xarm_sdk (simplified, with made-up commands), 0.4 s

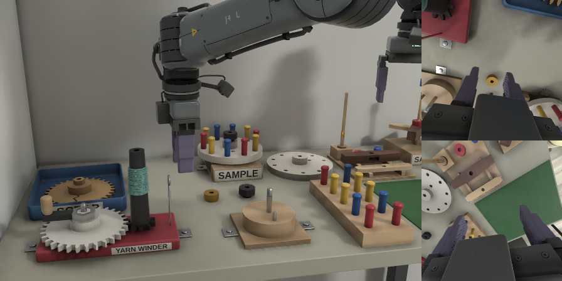R 391 28 184, 0 0 -100, 0 -100 0, 94. L 181 459 90, 0 0 -100, 91 41 0, 45. Base. Camera -595 263 388, 94 17 -31, 18 -98 0
right.set_servo_cartesian([390.6, 27.9, 184.5, 180.0, 0.0, 0.0])
right.set_gripper_position(850)
left.set_servo_cartesian([181.0, 458.6, 90.2, -180.0, 0.0, 114.1])
left.set_gripper_position(409)
base.move(0.0, 0.0, 0.0)

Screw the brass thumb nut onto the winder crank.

right.set_servo_cartesian([390.4, 27.8, 184.4, 180.0, 0.0, 0.0])
left.set_servo_cartesian([214.1, 412.1, 60.0, -179.9, -0.2, 107.3])
base.move(0.2, 0.0, 0.0)
